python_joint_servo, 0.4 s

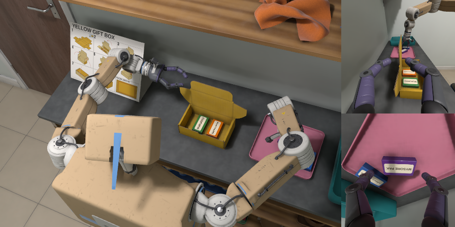R joints 106 35 -121 74 -69 1 87, 511 -409 53, 17 -19 -97, 75 67 0, 111, tips 0 -64 146, 0 64 147. L joints 82 18 -61 31 -71 52 110, 549 71 231, 4 -99 -14, -100 -5 0, 31, tips 0 24 146, 0 -24 147. Torso joints 414. Base. Camera -284 -388 1397, 47 31 -83, 40 -91 -11
right.servo_j([1.844, 0.617, -2.112, 1.296, -1.209, 0.021, 1.522])
right.gripper.move(0.111)
right.move_thumb(0.000, -0.064, 0.146)
right.move_index(0.000, 0.064, 0.147)
left.servo_j([1.424, 0.316, -1.065, 0.546, -1.236, 0.916, 1.929])
left.gripper.move(0.031)
left.move_thumb(0.000, 0.024, 0.146)
left.move_index(0.000, -0.024, 0.147)
torso.move(0.414)
base.move(0.000, 0.000, 0.000)

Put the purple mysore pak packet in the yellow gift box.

right.servo_j([1.812, 0.607, -2.122, 1.277, -1.178, 0.011, 1.520])
right.gripper.move(0.089)
right.move_thumb(0.000, -0.052, 0.146)
right.move_index(0.000, 0.051, 0.147)
left.servo_j([1.423, 0.315, -1.070, 0.544, -1.232, 0.920, 1.929])
left.move_thumb(0.000, 0.025, 0.146)
left.move_index(0.000, -0.025, 0.147)
